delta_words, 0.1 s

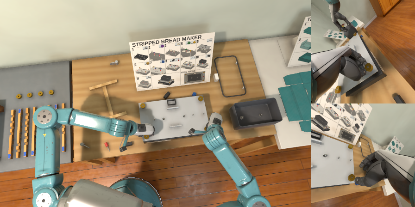R 251 1032 238, 0 100 -1, 47 1 88, 34, tips 15 22 124, 24 72 126, 6 71 125. L -49 1090 207, 0 100 1, -98 1 -20, 0, tips 9 -42 119, 24 -62 126, 6 -53 123. Base. Camera 1195, 0 95 32, 100 0 0

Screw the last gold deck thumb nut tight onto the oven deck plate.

R left 1 up 1 near 2 tipaway 0 open 1t499500500i500500500m500500500 L left 1 near 10 tipnear 1 cw 5t508485494i497519492m499507496 B500500500
